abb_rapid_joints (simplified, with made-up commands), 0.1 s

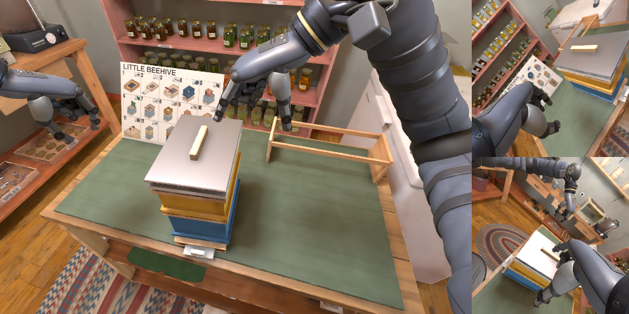R joints 78 33 -38 113 97 -96 4, 421 -70 1201, 0 6 -100, 26 96 6, 72, tips 15 -12 123, 15 105 124, 7 44 74, -10 40 66, -21 39 59. L joints 85 66 -59 108 98 -79 -2, 500 260 1145, 0 0 -100, -71 71 0, 21, tips 15 -21 124, 15 -72 126, 6 -43 74, -10 -40 66, -21 -39 59. Torso joints 706. Base. Camera 130 -9 1419, 69 -8 -72, -12 -99 0
T_ROB_R: MoveAbsJ [78.4,32.8,-37.9,113.3,97.5,-95.5,4.2], v10, fine, tool0;
T_ROB_R: g_MoveTo 71.7;
T_ROB_R: Set_thumb [15.1,-12.2,123.0];
T_ROB_R: Set_index [15.2,105.1,123.8];
T_ROB_R: Set_middle [6.6,43.9,74.4];
T_ROB_R: Set_ring [-10.0,39.9,66.0];
T_ROB_R: Set_little [-21.0,38.8,59.4];
T_ROB_L: MoveAbsJ [84.9,66.2,-59.0,108.3,97.9,-78.5,-1.7], v10, fine, tool0;
T_ROB_L: g_MoveTo 21.3;
T_ROB_L: Set_thumb [14.6,-21.3,124.4];
T_ROB_L: Set_index [15.0,-71.8,125.5];
T_ROB_L: Set_middle [6.2,-43.2,74.1];
T_ROB_L: Set_ring [-9.5,-40.3,65.9];
T_ROB_L: Set_little [-21.4,-39.3,59.4];
Set_torso [706.4];
Set_base [0.0,0.0,0.0];

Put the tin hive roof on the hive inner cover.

Stop;
